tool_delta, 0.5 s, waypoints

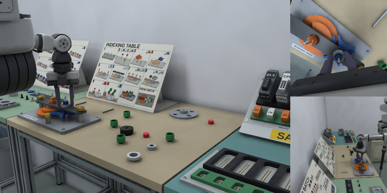R -305 298 1035, 0 100 0, 99 0 17, 36. Base. Camera 368, 0 26 97, 100 2 0

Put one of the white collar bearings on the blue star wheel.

R500500504500500500491 B500500500
